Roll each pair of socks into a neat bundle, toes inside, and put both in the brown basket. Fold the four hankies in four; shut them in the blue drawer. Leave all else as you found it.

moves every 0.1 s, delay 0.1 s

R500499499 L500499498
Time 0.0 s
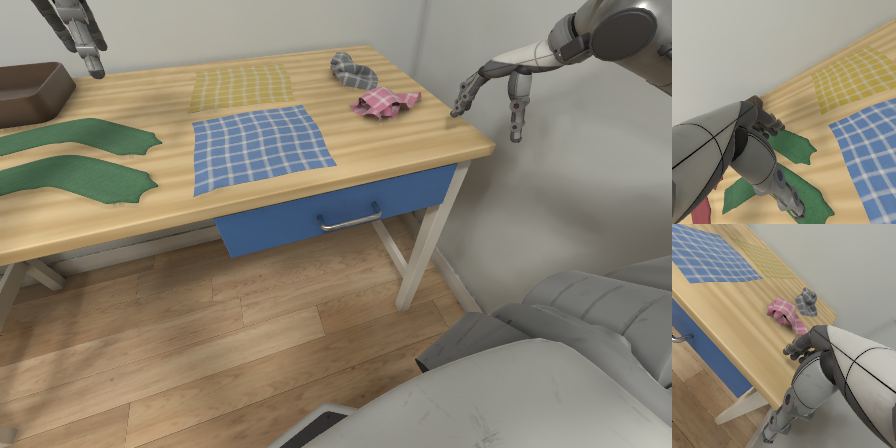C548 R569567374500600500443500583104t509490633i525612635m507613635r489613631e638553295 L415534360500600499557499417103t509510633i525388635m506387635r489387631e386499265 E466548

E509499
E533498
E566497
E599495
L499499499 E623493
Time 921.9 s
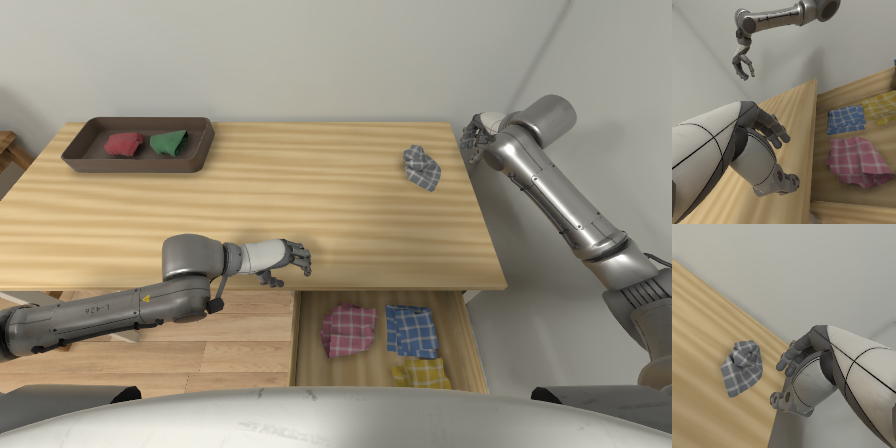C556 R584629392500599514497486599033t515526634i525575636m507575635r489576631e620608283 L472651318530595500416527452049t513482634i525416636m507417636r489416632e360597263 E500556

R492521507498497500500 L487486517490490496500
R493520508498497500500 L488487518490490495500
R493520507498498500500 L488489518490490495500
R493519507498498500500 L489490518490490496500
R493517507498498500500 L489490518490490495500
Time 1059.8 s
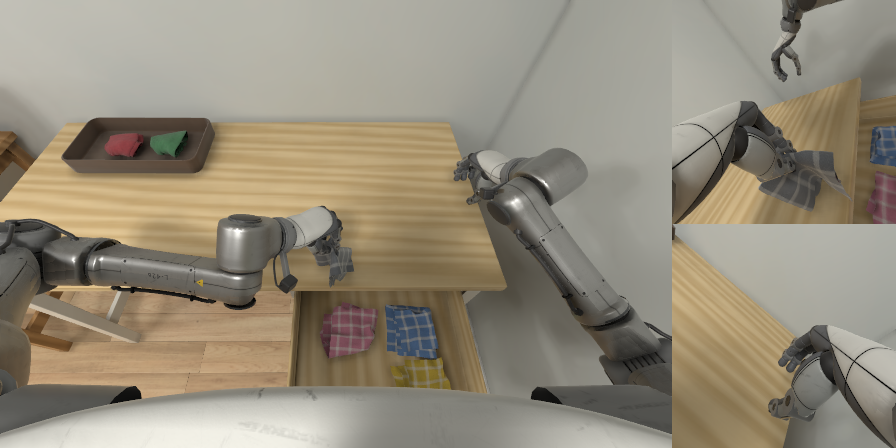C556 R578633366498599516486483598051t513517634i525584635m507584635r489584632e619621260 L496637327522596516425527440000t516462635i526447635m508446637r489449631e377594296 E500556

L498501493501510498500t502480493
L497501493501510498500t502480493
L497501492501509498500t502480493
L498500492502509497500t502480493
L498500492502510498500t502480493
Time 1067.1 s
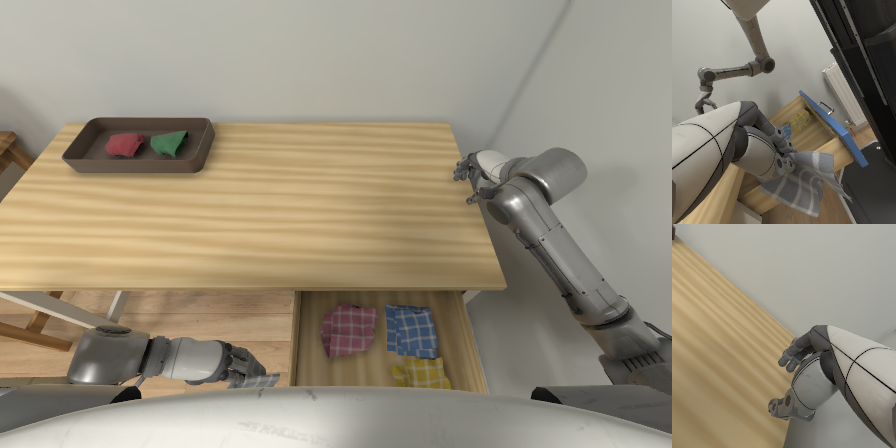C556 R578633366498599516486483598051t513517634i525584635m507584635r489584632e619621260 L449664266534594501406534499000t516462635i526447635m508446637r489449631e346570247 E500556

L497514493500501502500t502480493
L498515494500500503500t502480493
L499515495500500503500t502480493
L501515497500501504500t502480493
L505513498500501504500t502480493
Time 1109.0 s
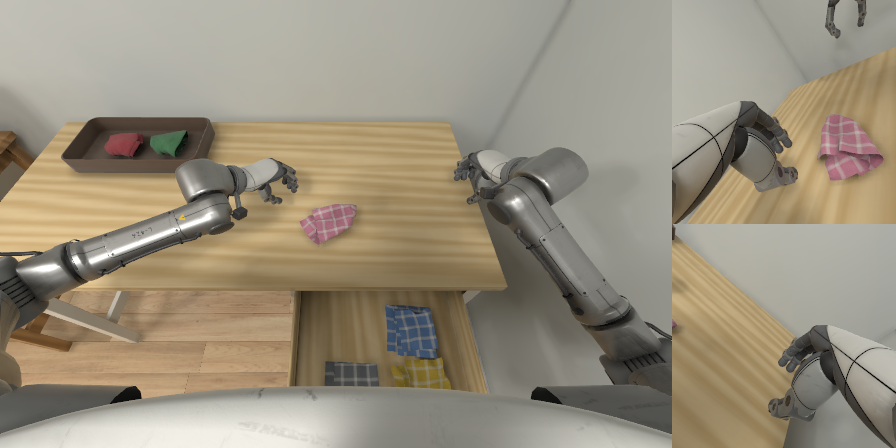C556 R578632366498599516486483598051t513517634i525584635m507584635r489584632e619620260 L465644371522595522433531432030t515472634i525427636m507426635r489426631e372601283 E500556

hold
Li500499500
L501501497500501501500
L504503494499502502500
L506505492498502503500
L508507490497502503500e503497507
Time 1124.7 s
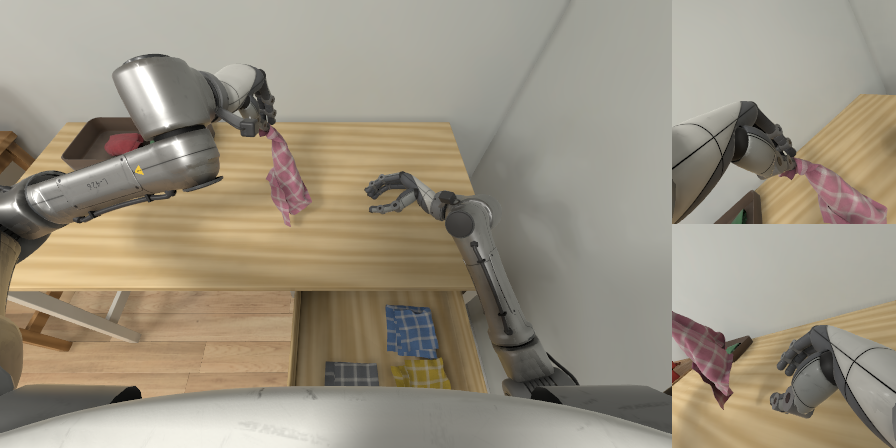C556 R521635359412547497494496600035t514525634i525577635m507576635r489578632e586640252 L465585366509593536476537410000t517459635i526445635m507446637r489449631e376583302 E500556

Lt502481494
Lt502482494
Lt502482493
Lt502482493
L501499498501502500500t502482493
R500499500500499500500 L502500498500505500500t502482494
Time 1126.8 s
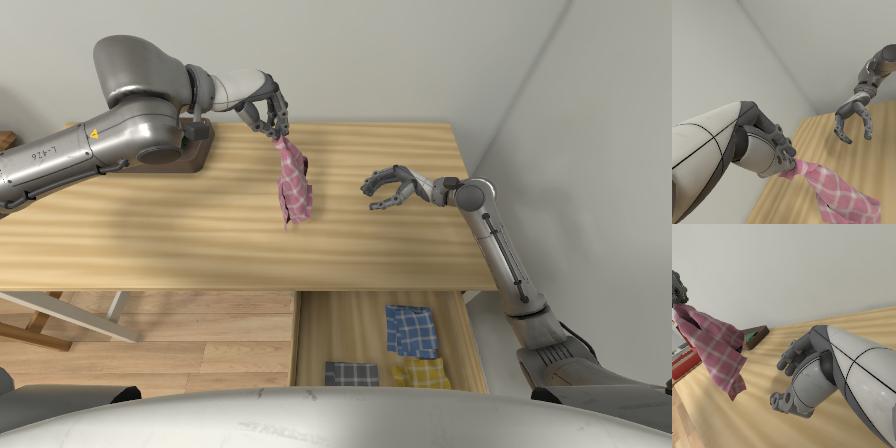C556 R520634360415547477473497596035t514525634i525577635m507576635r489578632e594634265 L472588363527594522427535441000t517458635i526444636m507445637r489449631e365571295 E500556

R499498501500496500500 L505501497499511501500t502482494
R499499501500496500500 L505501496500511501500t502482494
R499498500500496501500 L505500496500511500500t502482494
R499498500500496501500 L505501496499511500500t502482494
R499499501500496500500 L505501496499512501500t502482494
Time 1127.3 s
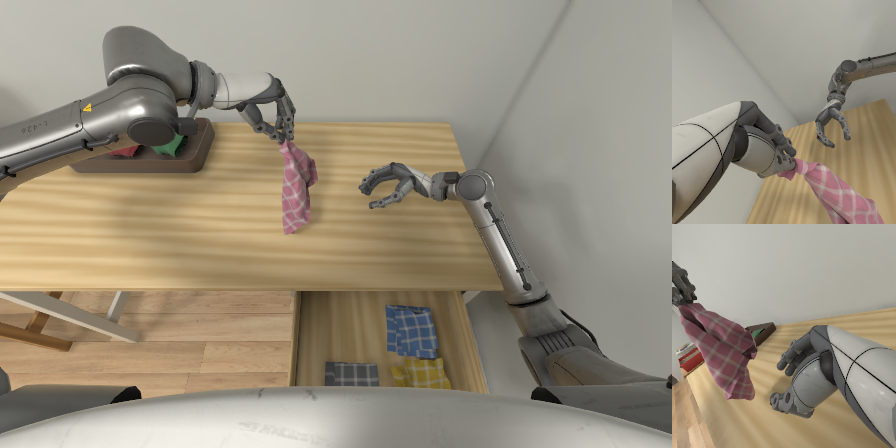C556 R519634361416546470465497594035t514525634i525577635m507576635r489578632e595632269 L474589361529594515416533457000t517458635i526444636m507445637r489449631e365565297 E500556

R499499501500496500500 L505501497500512501500t502482494
R499498500500496500500 L505500497500511501500t502482494
R499499500500496500500 L504501496499511501500t502482494
R499499500500496500500 L504500495499511501500t502482494e505494508
R498498499500496501500 L504500496500511501500t502482494e508496510
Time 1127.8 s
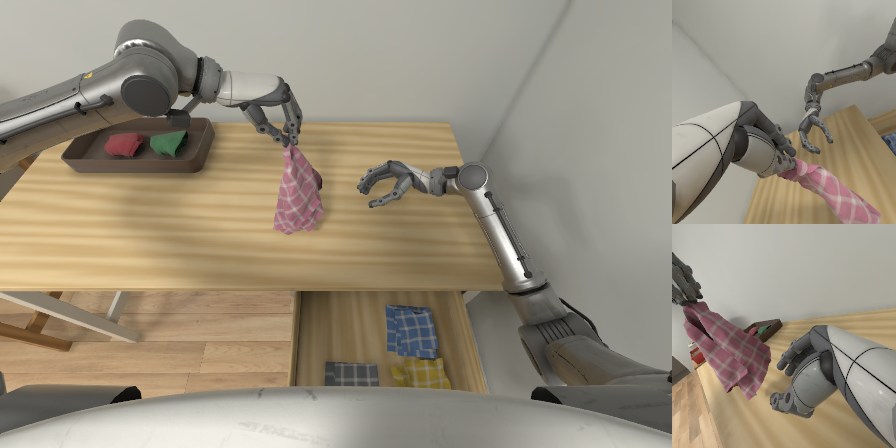C556 R518634361419546464458497591035t514525634i525577635m507576635r489578632e595630273 L477590359530595508408531476000t517458635i526444636m507445637r489449631e367561301 E500556

R497498499500496501500 L505500496500511501500t502482494e510500511
R497499500500496500500 L505501496500511501500t502482494e509502510
R497499500500496500500 L504500496500511501500t502482494
R497498499500496501500 L504500496500511501500t502482494
R497499499500496501500 L504500496500511501500t502482494
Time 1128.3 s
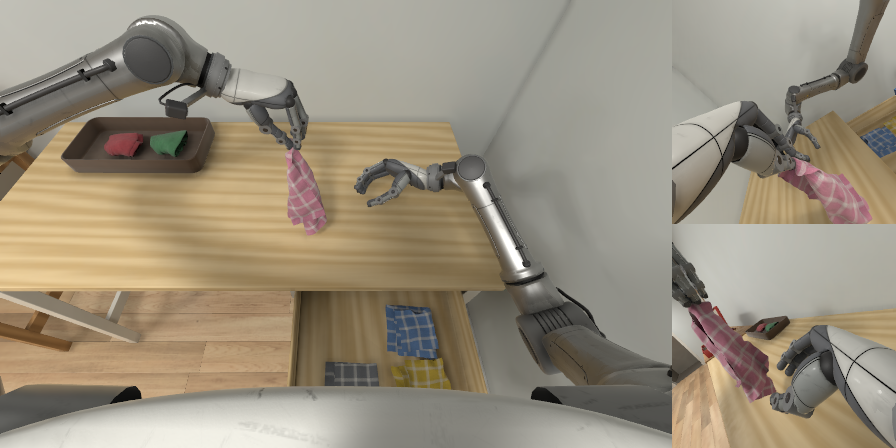C556 R517633361421545458451497587035t514525634i525577635m507576635r489578632e595629277 L479590357530595502405530496000t517458635i526444636m507445637r489449631e371561305 E500556

R497499499500496500500 L504500495499511501500t502482494
R497498500500496500500 L504500495499511501500t502482494
R497498500500497500500 L503500496500509501500t502482494
R498499499500498500500 L502499497500506501500t502482494
R499499499 L501499498500503501500t502482494
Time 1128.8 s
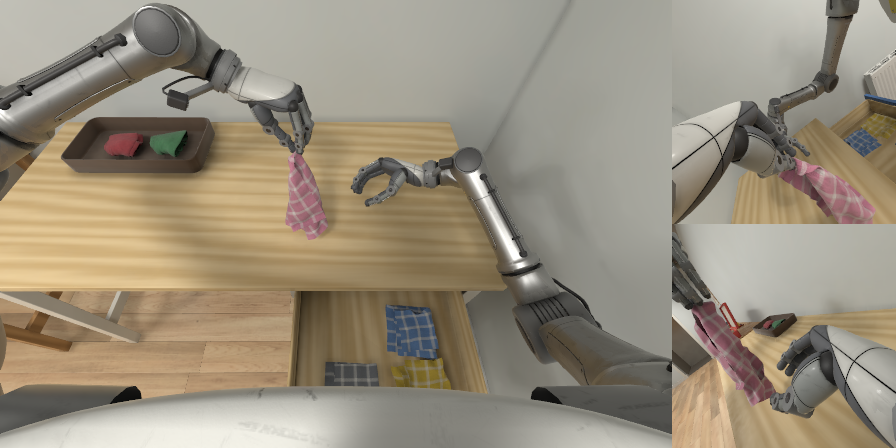C556 R515633361424544453446497584035t514525634i525577635m507576635r489578632e594627281 L481591356528596496405529512000t517458635i526444636m507445637r489449631e375563309 E500556

Lt502482494
Lt502482494
Lt502482494
Lt502482494
Lt502482494
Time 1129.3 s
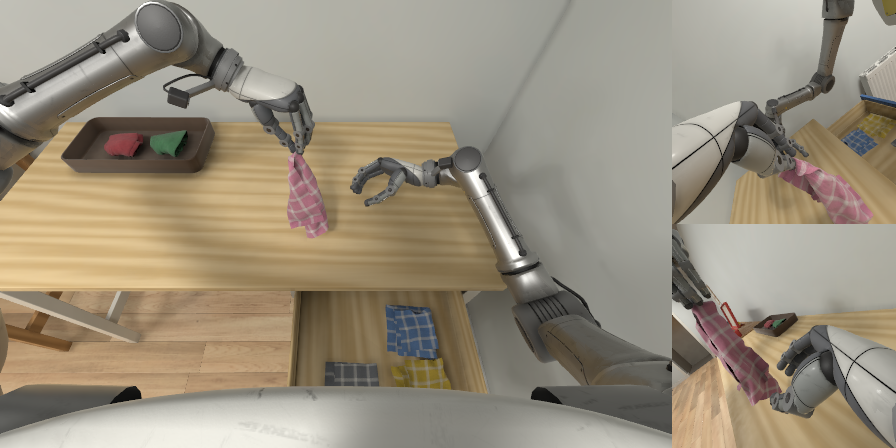C556 R515633361424544453446497584035t514525634i525577635m507576635r489578632e594627281 L481591356528596496405528513000t517458635i526444636m507445637r489449631e376563310 E500556

Lt502482494
Lt502482494
Lt502482494
Lt502482494
Lt502482494
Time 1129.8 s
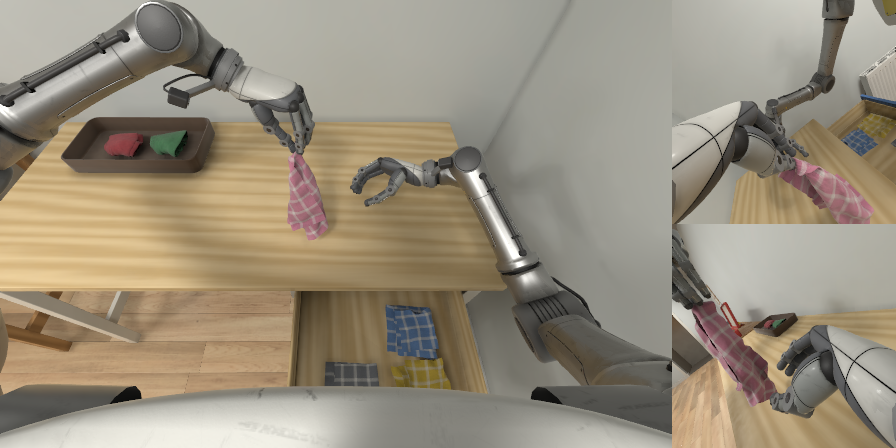C556 R515633361424544453446497584035t514525634i525577635m507576635r489578632e593627281 L481591356528596496405528513000t517458635i526444636m507445637r489449631e376563310 E500556

Lt502482494
Lt502482494
Lt502482494
Lt502482494
Lt502482494
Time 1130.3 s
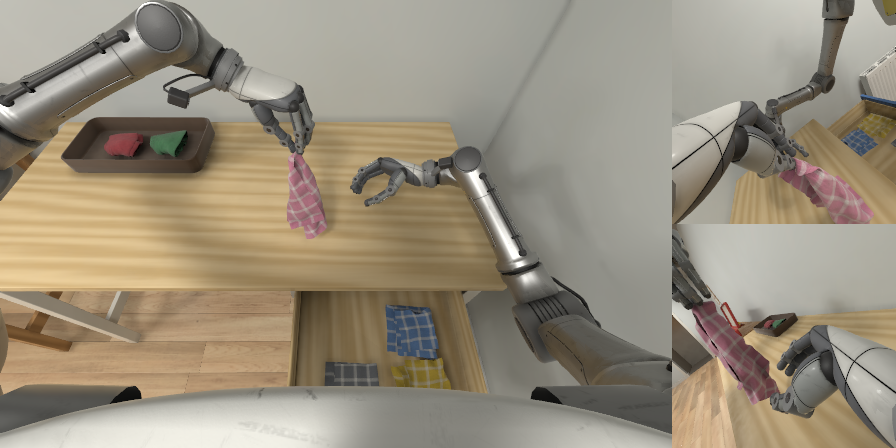C556 R515633361424544453446497584035t514525634i525577635m507576635r489578632e594627281 L481591356528596496405528513000t517458635i526444636m507445637r489449631e376563310 E500556

Lt502482494
Lt502482494
Lt502482494
Lt502482494
Lt502482494
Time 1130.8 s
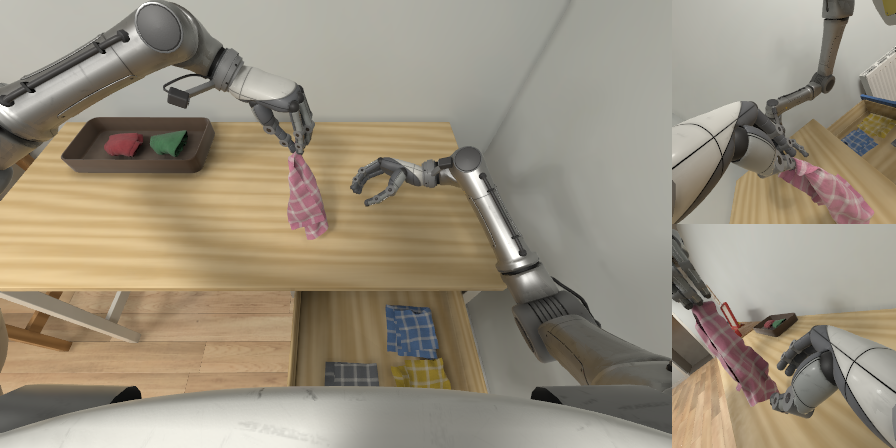C556 R515633361424544453446497584035t514525634i525577635m507576635r489578632e594627281 L481591356528596496405528513000t517458635i526444636m507445637r489449631e376563310 E500556

Lt502482494
Lt502482494
Lt502482494
Lt502482494
Lt502482494
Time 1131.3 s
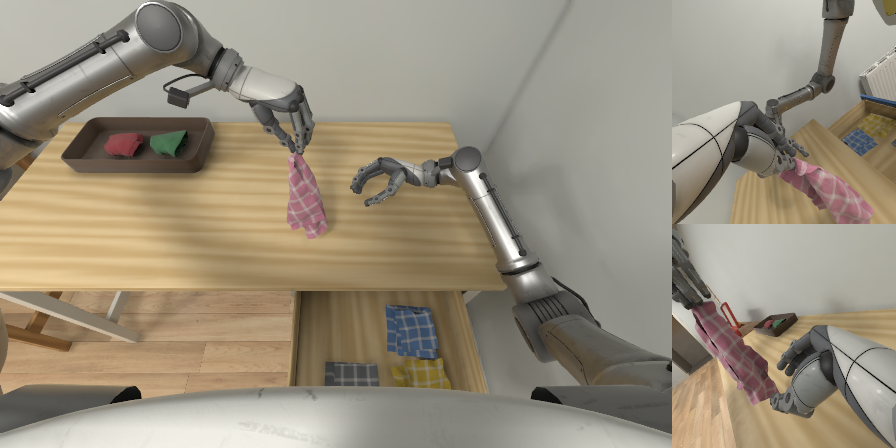C556 R515633361424544453446497584035t514525634i525577635m507576635r489578632e594627281 L481591356528596496405528513000t517458635i526444636m507445637r489449631e376563310 E500556

Lt502482494
Lt502482494
Lt502482494
Lt502482494
Lt502482494
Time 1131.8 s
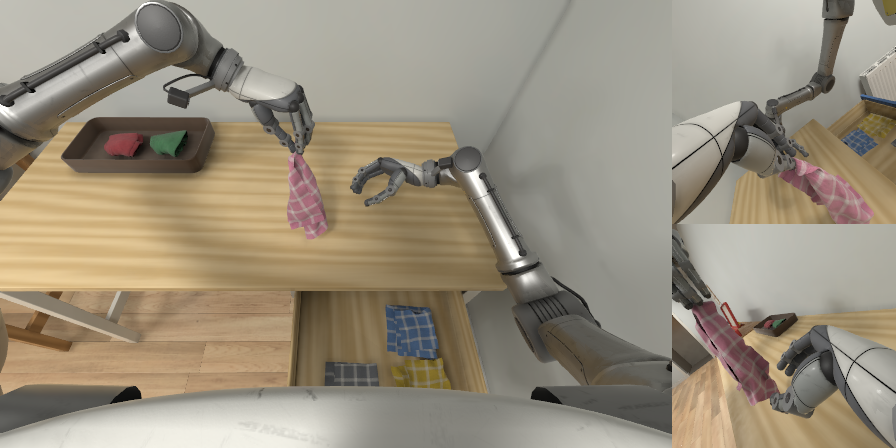C556 R515633361424544453446497584035t514525634i525577635m507576635r489578632e594627281 L481591356528596496405528513000t517458635i526444636m507445637r489449631e376563310 E500556

Lt502482494
Lt502482494
Lt502482494
Lt502482494
Lt502482494
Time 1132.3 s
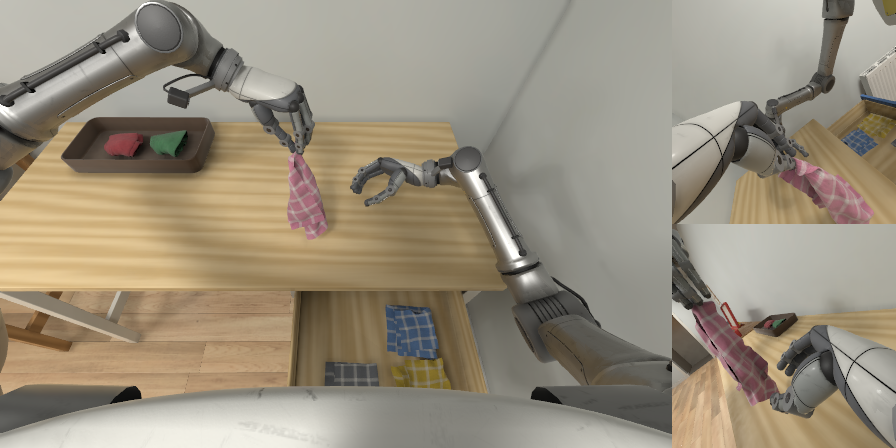C556 R515633361424544453446497584035t514525634i525577635m507576635r489578632e594627281 L481591356528596496405528513000t517458635i526444636m507445637r489449631e376563310 E500556

Lt502482494
Lt502482494
Lt502482494
R500499498t500501500i500499500m500499500r500498500 Lt502482494
R498498497500501501500t501504500i500495500m500495500r500494500 Lt502482494
R496497495499502501500 Lt502482494
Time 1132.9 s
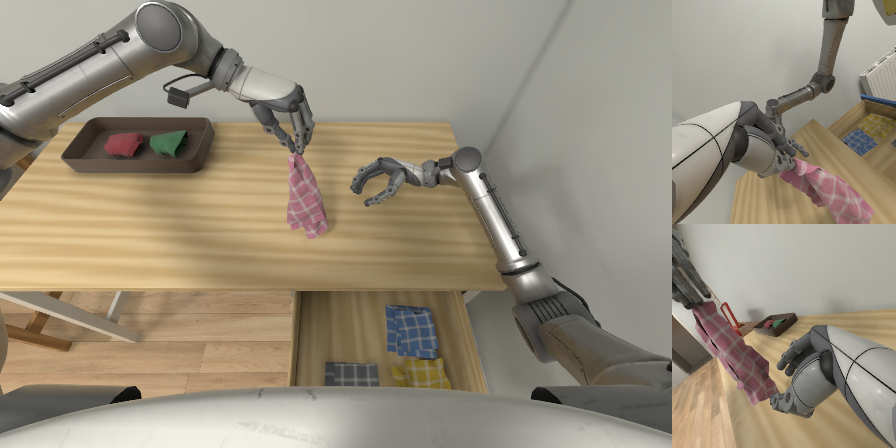C556 R515633361423544453446496584032t515526634i525575635m507575635r489575632e593627280 L481591356528596496405528513000t517458635i526444636m507445637r489449631e376563310 E500556

R492496492499503501500t501504500i500495500m500495500r500494500 Lt502482494
R490495489499504502500t500503500i500496500m500497500 Lt502482494
R488495488499505503500t500500501i501500500m499500500 Lt502482494
R488497488499505503500t500503499i500498499m500499499 Lt502482494
R487498489499505502500t500499500i500499500m500499500 Lt502482494
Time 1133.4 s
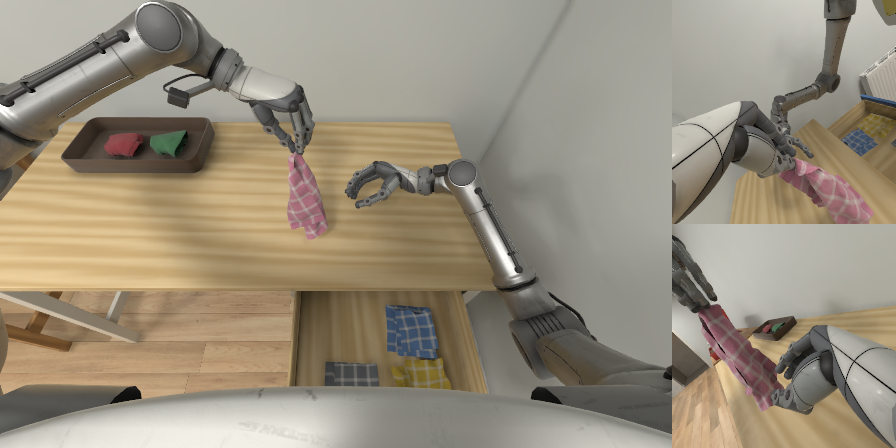C556 R509631356418540458453496588024t515530634i525570635m506570635r489569632e591632274 L481591356528596496405528513000t517458635i526444636m507445637r489449631e376563310 E500556

R487499489499505502500t500502500i499500500m501500500 Lt502482494
R487499489499505502500t500506499i500498500m500499500 Lt502482494
R488500490499505502500t501512497i499495498m500498499 Lt502482494
R487502490499505502500t500499500i500501500m499500500 Lt502482494
R487502490499504503500i500502501 Lt502482494
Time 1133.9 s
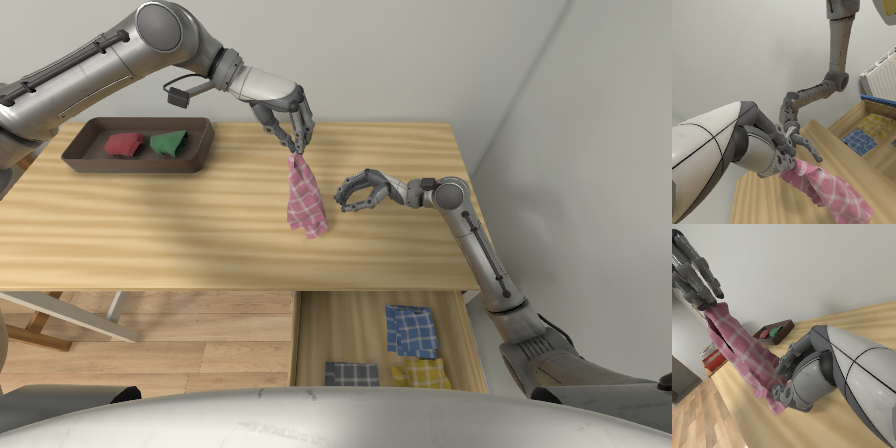C556 R502631352413536465462497592013t517538632i524566634m507568634r489569632e586637265 L481591356528596496405528513000t517458635i526444636m507445637r489449631e376563310 E500556

R490502491500504502500t499494502m500501501 Lt502482494
R493502494500503501500 Lt502482494
R496501496 Lt502482494
Lt502482494
Lt502482494
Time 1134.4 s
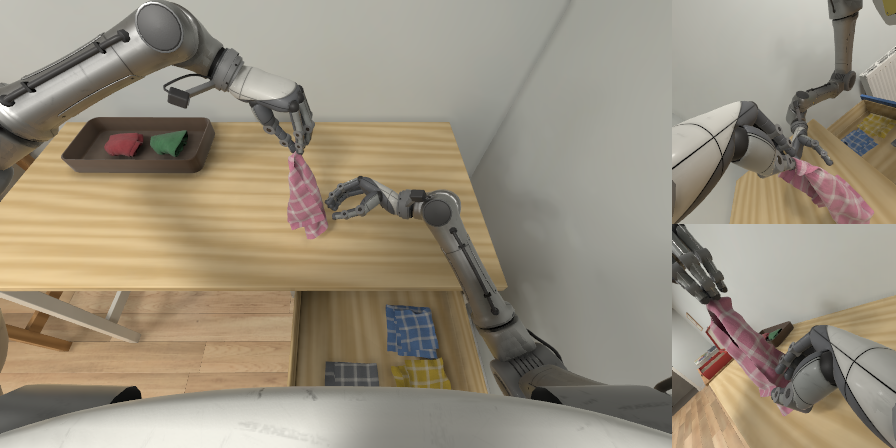C556 R498632349411534469466497594021t516532634i524569636m507569635r489569632e583639261 L481591356528596496405528513000t517458635i526444636m507445637r489449631e376563310 E500556

Lt502482494
Lt502482494
Lt502482494
Lt502482494
R500499499 Lt502482494
R498500498 Lt502482494
R497501497 Lt502482494
R496501497 Lt502482494
R496501497 Lt502482494
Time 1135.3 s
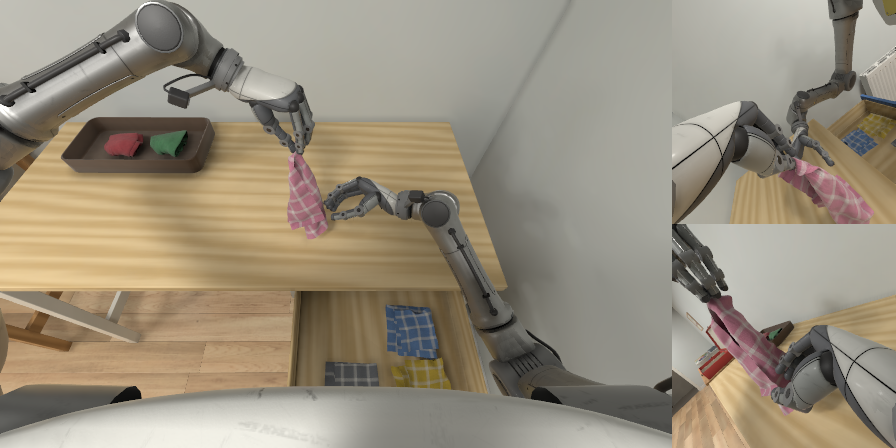C556 R497632349411534469466497594021t516532634i524569636m507569635r489569632e582639261 L481591356528596496405528513000t517458635i526444636m507445637r489449631e376563310 E500556

R496501497 Lt502482494
R495501497 Lt502482494
R495501497 Lt502482494
R496501496 Lt502482494
R496501497e493501499 Lt502482494
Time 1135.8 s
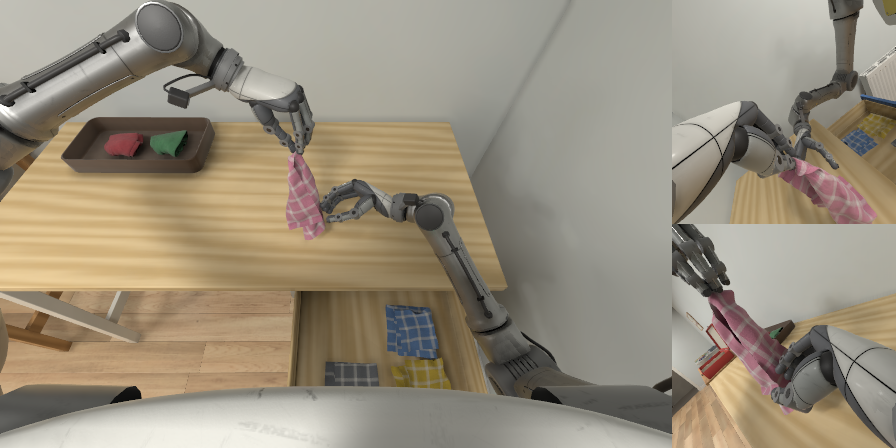C556 R494633348411534469466497594021t516532634i524569636m507569635r489569632e581640260 L481591356528596496405528513000t517458635i526444636m507445637r489449631e376563310 E500556

R495501497 Lt502482494
R495501497 Lt502482494
R496501497 Lt502482494
R496501498 Lt502482494
R497501498 Lt502482494
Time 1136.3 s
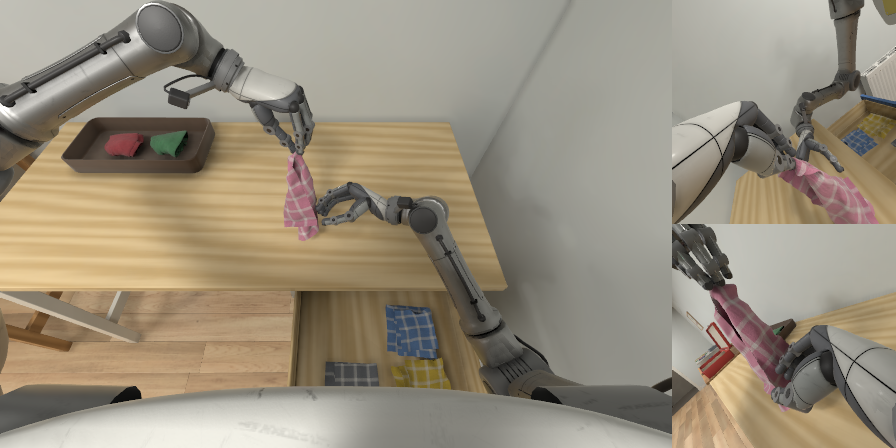C556 R492634347411534469466497594021t516532634i524569636m507569635r489569632e578641259 L481591356528596496405528513000t517458635i526444636m507445637r489449631e376563310 E500556

R498500498 Lt502482494
R499500498 Lt502482494
Lt502482494
Lt502482494
Lt502482494
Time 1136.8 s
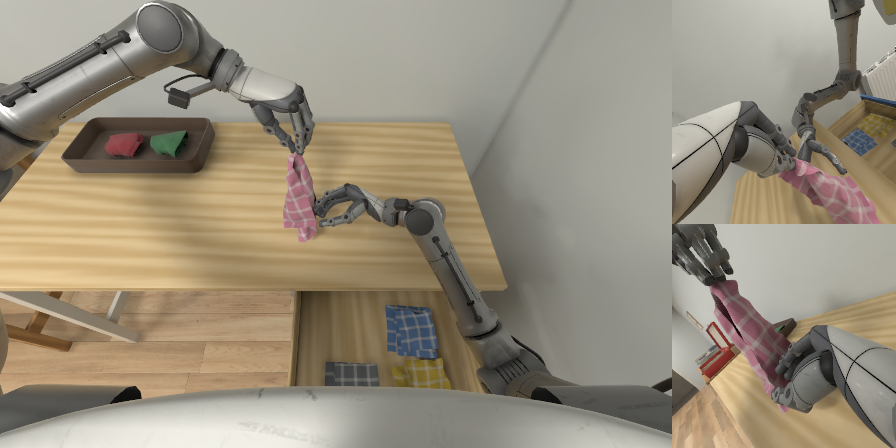C556 R491635346411534469466497594021t516532634i524569636m507569635r489569632e577641259 L481591356528596496405528513000t517458635i526444636m507445637r489449631e376563310 E500556

Lt502482494
Lt502482494
Lt502482494
Lt502482494
Lt502482494
Lt502482494
R502499499t499496500i500503500m500503500r500504500 Lt502482494
R504499499500501501500t499495500i500504500m500504500r500505500 Lt502482494
R507500499500503501500m500504500 Lt502482494
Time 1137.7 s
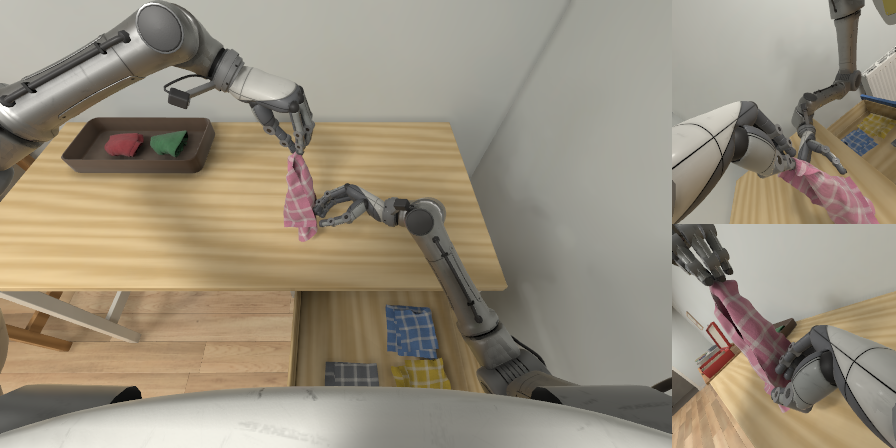C556 R491635346411534469466497594024t515531634i524571636m507571635r489571632e578641258 L481591356528596496405528513000t517458635i526444636m507445637r489449631e376563310 E500556

R510500498500504501500 Lt502482494
R512500497500504501500 Lt502482494
R512502497500505501500 Lt502482494
R510503497500506501500 Lt502482494
R507503496500507501500 Lt502482494
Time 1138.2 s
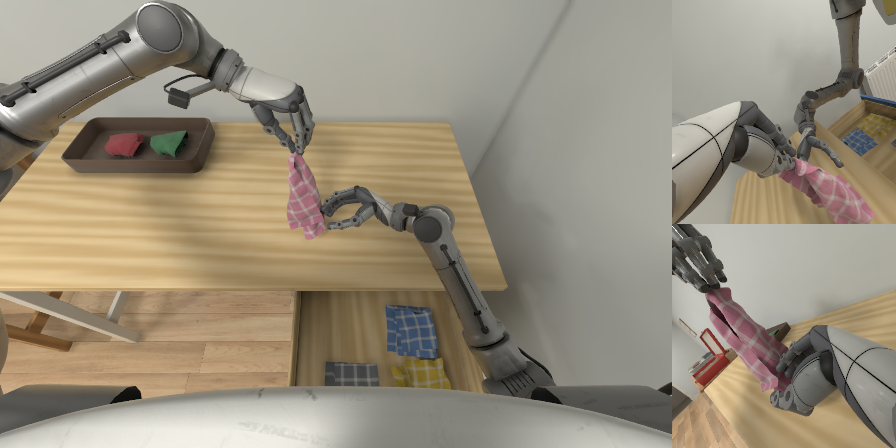C556 R496636346408533476474496596030t515528634i525573636m507574635r489574632e578642251 L481591356528596496405528513000t517458635i526444636m507445637r489449631e376563310 E500556

R506503495500508501500 Lt502482494
R505504494500509501500e494504480 Lt502482494
R504504493500509502500e496503480 Lt502482494
R504504492500509502500e496502480 Lt502482494
R503505492500509501500e493502480 Lt502482494
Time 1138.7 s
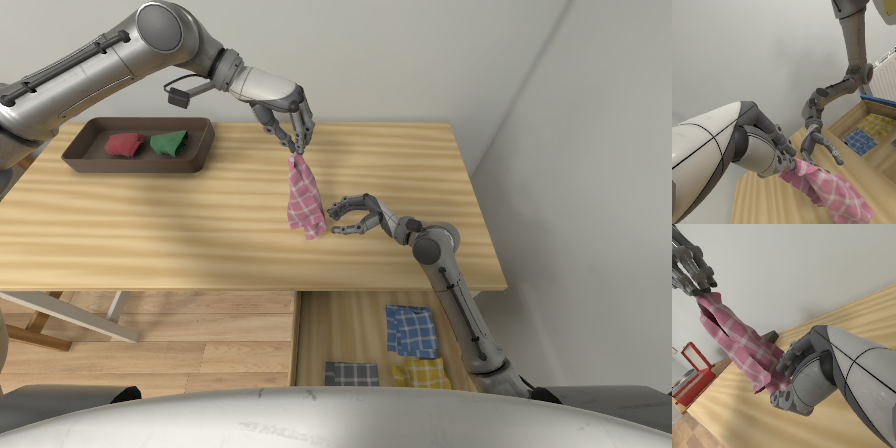C556 R499638344405530491490496599030t515528634i525573636m507574635r489574632e575644239 L481591356528596496405528513000t517458635i526444636m507445637r489449631e376563310 E500556

R502506493500509501500e491502480 Lt502482494
R500506493500508502500e488501480 Lt502482494
R499505493500508502500e486501480 Lt502482494
R498505493500509501500e484501480 Lt502482494
R497506493500509501500e481500480 Lt502482494
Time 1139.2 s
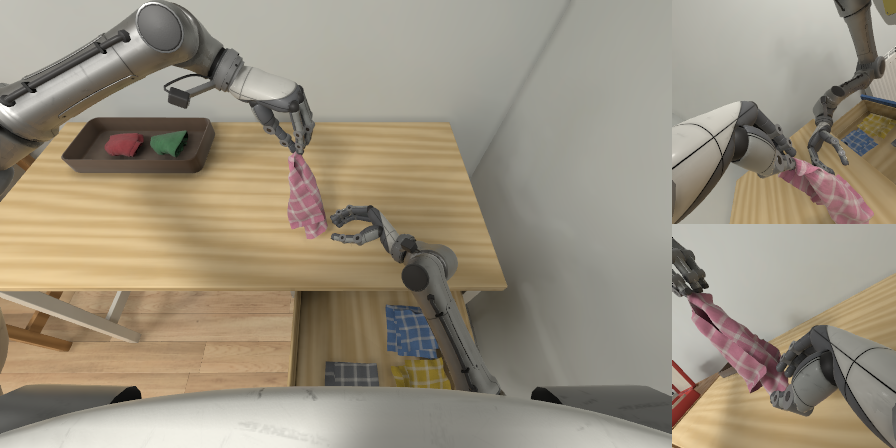C556 R499641342404528507506496600030t515527634i525573636m507574635r489574632e569645227 L481591356528596496405528513000t517458635i526444636m507445637r489449631e376563310 E500556

R497505494500507501500e483499484 Lt502482494
R498503495500506500500e488499489 Lt502482494
R499502497500504500500 Lt502482494
Lt502482494
Lt502482494
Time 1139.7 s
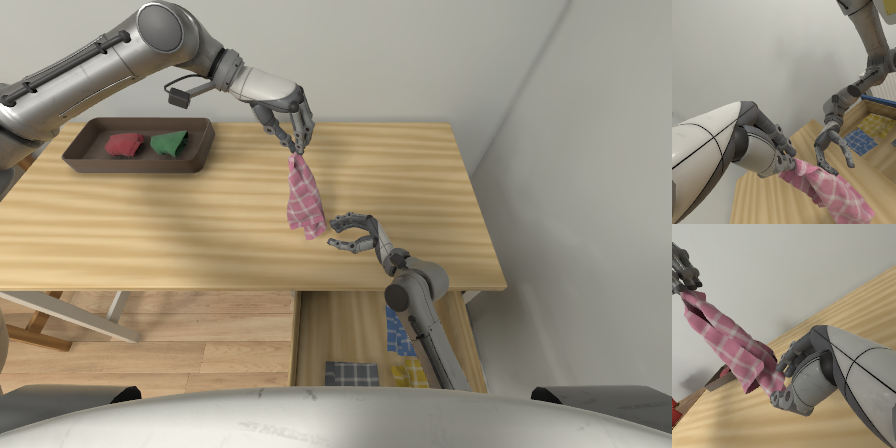C556 R498644340405527518517496598030t515527634i525573636m507574635r489574632e563644222 L481591356528596496405528513000t517458635i526444636m507445637r489449631e376563310 E500556

Lt502482494
Lt502482494
Lt502482494
Lt502482494
Lt502482494
Lt502482494
Lt502482494
Lt502482494
Lt502482494
Lt502482494
Lt502482494
Lt502482494
R501499498498500501500e504501503 Lt502482494
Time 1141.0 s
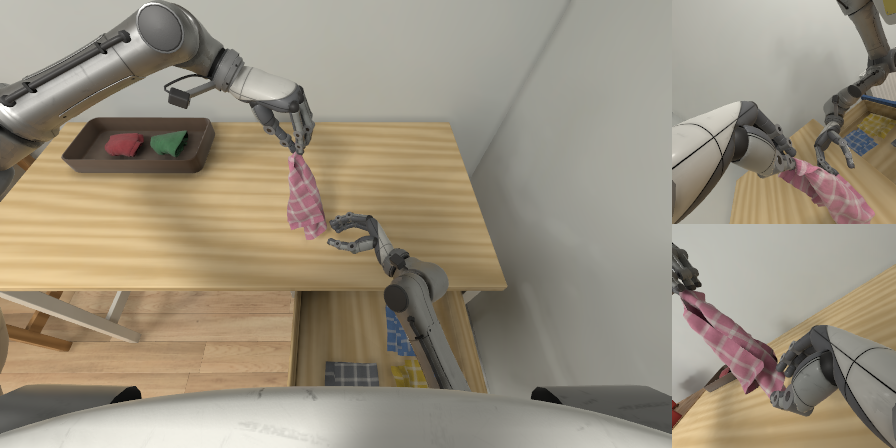C556 R498644340405527517517497598030t515527634i525573636m507574635r489574632e563644221 L481591356528596496405528513000t517458635i526444636m507445637r489449631e376563310 E500556

R500499498496500501500e504501504 Lt502482494
R500498498495500501500e502500504 Lt502482494
R499498498494500501500e501500505 Lt502482494
R499498498493500501500 Lt502482494
R499498498493500501500e501501506 Lt502482494
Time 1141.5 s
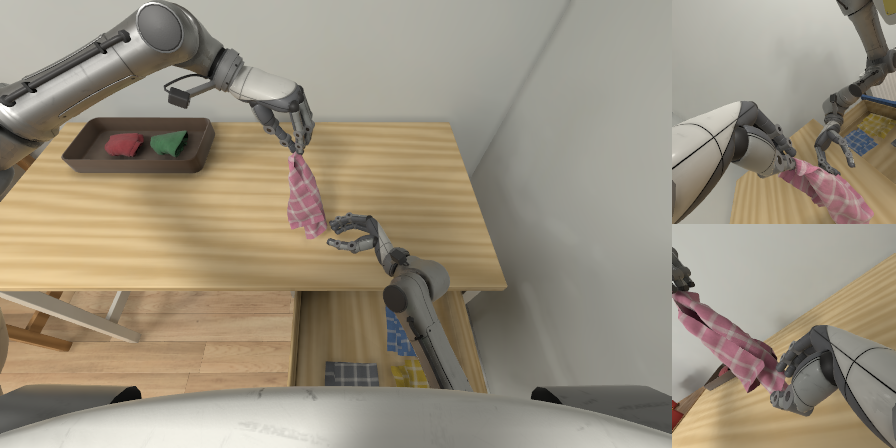C556 R498643339405527515517506598030t515527634i525573636m507574635r489574632e564644223 L481591356528596496405528513000t517458635i526444636m507445637r489449631e376563310 E500556

R498498498494500501500 Lt502482494
R498498499494500501500e504501508 Lt502482494
R498498499494500501500 Lt502482494
R498498499493500501500e505500509 Lt502482494
R498498499493500501500 Lt502482494
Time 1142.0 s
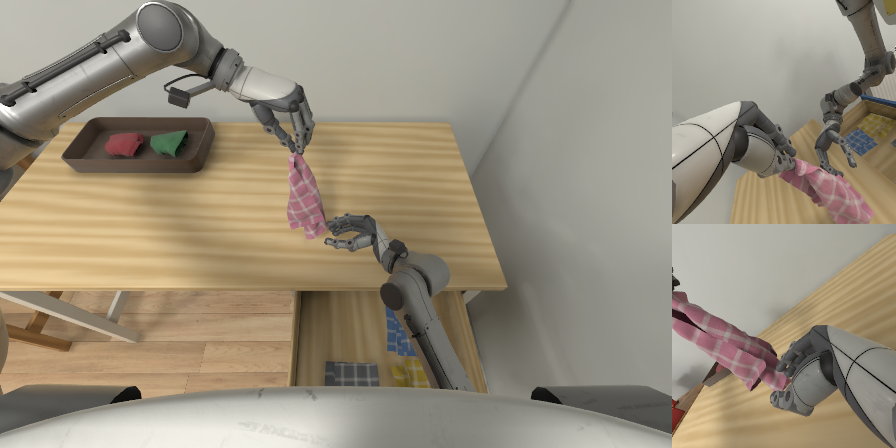C556 R496642339404527512517518597030t515527634i525573636m507574635r489574632e565644226 L481591356528596496405528513000t517458635i526444636m507445637r489449631e376563310 E500556

R497499499494500501500e505501510 L501499498t502482494
R496498500494500501500 Lt502482494
R496498500494500501500e504500511 Lt502482494
R495498499494500501500e505500511 Lt502482494
R495499499495500501500e504500510 Lt502482494
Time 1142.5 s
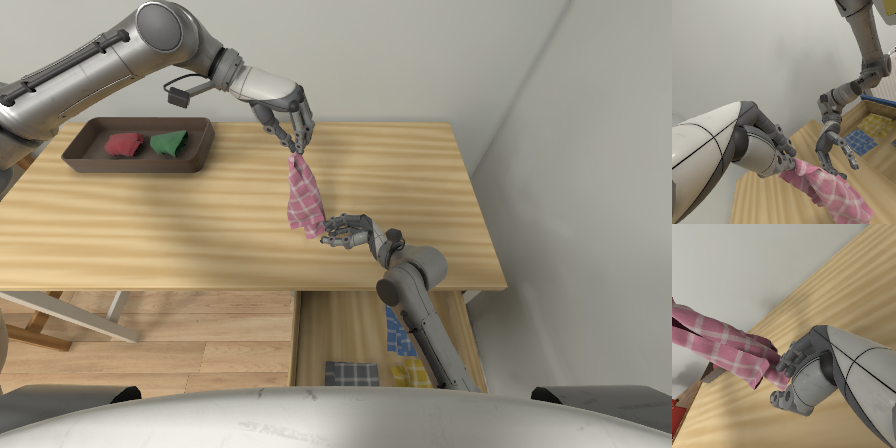C556 R494642339404527509517531594030t515527634i525573636m507574635r489574632e567645230 L481591356528596496405528513000t517458635i526444636m507445637r489449631e376563310 E500556

R495499499496499501500e503500509 Lt502482494
R495499500e504500509 Lt502482494
R494499500499500500500e504500508 Lt502482494
R495498500e505500508 Lt502482494
R496496501e506499509 Lt502482494
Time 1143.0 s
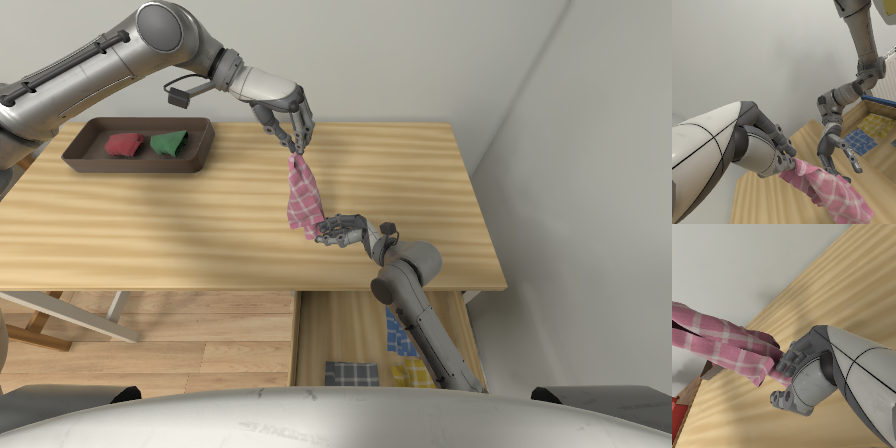C556 R490642339404526507516536592030t515527634i525573636m507574635r489574632e569645234 L481591356528596496405528513000t517458635i526444636m507445637r489449631e376563310 E500556

R498495502e507499510 Lt502482494
R499494502e508499510 Lt502482494
R500495502e509499510 Lt502482494
R501495501e509499509 Lt502482494
Re507499507 Lt502482494
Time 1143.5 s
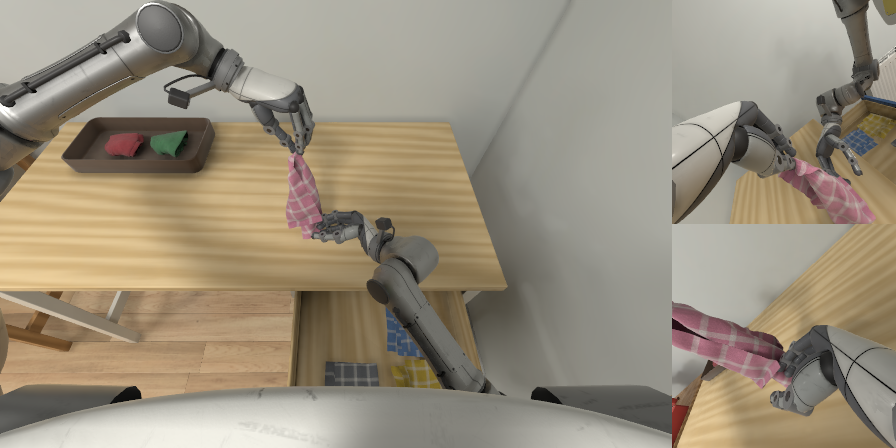C556 R489640341404526507516536592030t515527634i525573636m507574635r489574632e573644238 L481591356528596496405528513000t517458635i526444636m507445637r489449631e376563310 E500556

Lt502482494
Lt502482494
Lt502482494
Lt502482494
R501499500 Lt502482494
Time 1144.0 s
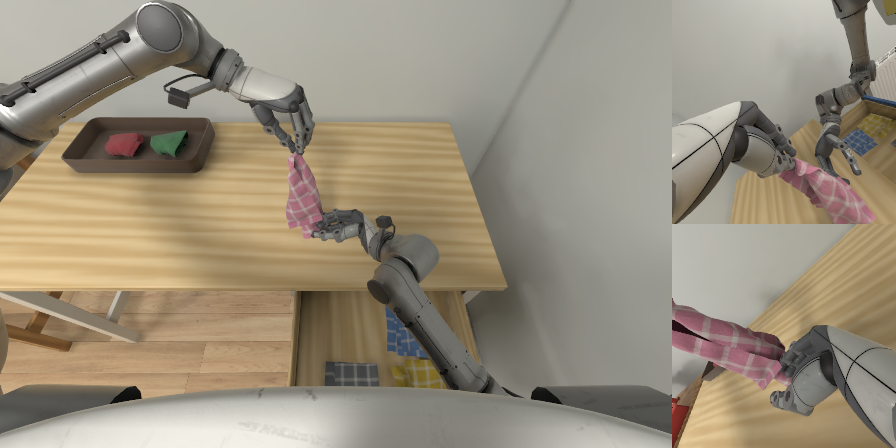C556 R489639341404526507516536592030t515527634i525573636m507574635r489574632e574644239 L481591356528596496405528513000t517458635i526444636m507445637r489449631e376563310 E500556

Lt502482494
Lt502482494
R500498500 Lt502482494
R499496501501499501500 Lt502482494
R499495501501498501500 Lt502482494
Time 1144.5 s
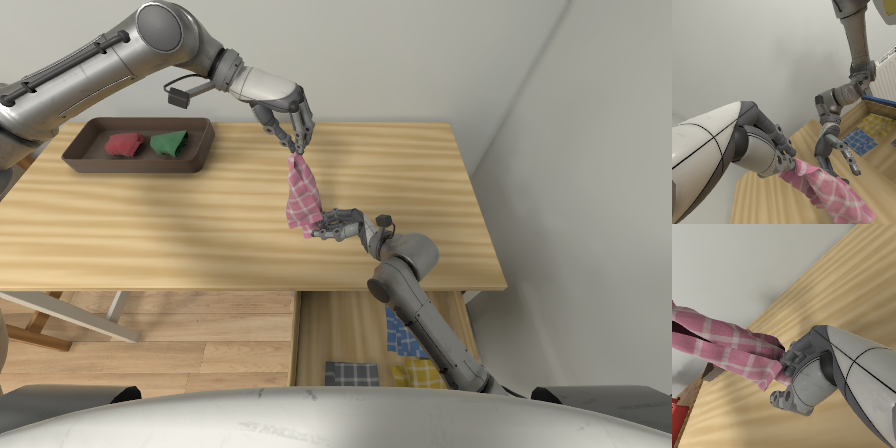C556 R489638342404526506515535592030t515527634i525573636m507574635r489574632e574644240 L481591356528596496405528513000t517458635i526444636m507445637r489449631e376563310 E500556

R500494501501498500500 Lt502482494
R499494502501498500500 Lt502482494
R499494501501498500500 Lt502482494
R499494501501498500500 Lt502482494
R499494501501498500500 Lt502482494
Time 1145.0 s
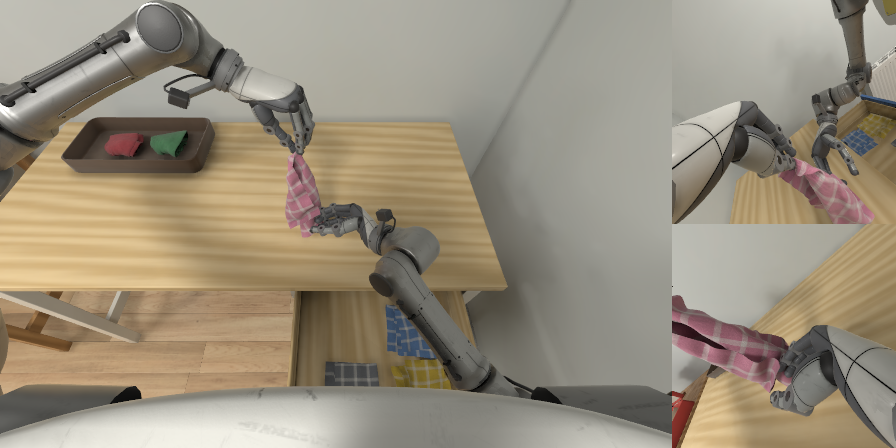C556 R488636343403525503512534593030t515527634i525573636m507574635r489574632e576643244 L481591356528596496405528513000t517458635i526444636m507445637r489449631e376563310 E500556

R499494501501498500500 Lt502482494
R500494500 Lt502482494
R500496500501499500500 Lt502482494
R500497499 Lt502482494
Lt502482494
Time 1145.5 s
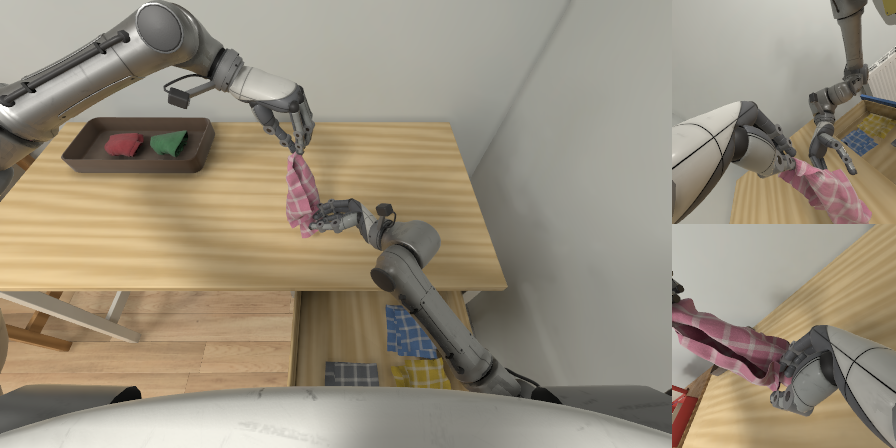C556 R488633343403526501510532594030t515527634i525573636m507574635r489574632e577643246 L481591356528596496405528513000t517458635i526444636m507445637r489449631e376563310 E500556

Lt502482494
Lt502482494
Lt502482494
Lt502482494
Lt502482494
R501500499 Lt502482494
R501501499 Lt502482494
R501503498501499500500 Lt502482494
R502505497 Lt502482494
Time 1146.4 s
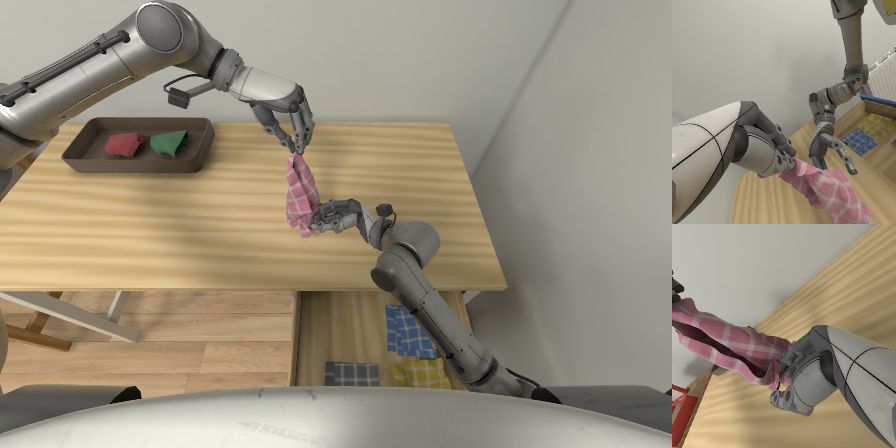C556 R488634343403526501509532594030t515527634i525573636m507574635r489574632e578643246 L481591356528596496405528513000t517458635i526444636m507445637r489449631e376563310 E500556

R502505497501499499500 Lt502482494
R501505498 Lt502482494
R501505498502500500500 Lt502482494
R501505498502500500500 Lt502482494
R501505498502499500500 Lt502482494
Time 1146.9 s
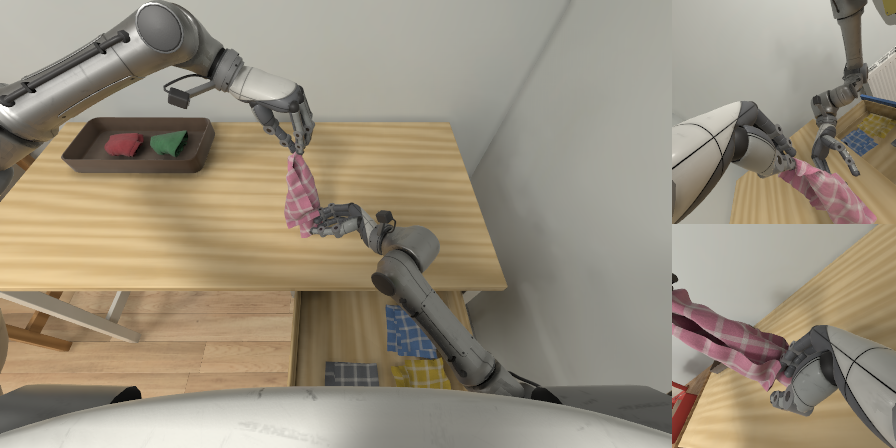C556 R488638342404526500509530595030t515527634i525573636m507574635r489574632e579643244 L481591356528596496405528513000t517458635i526444636m507445637r489449631e376563310 E500556

R501505498502499500500 Lt502482494
R500506498502499500500 Lt502482494
R499506497 Lt502482494
R499505497502500500500 Lt502482494
R499505498502500500500 Lt502482494
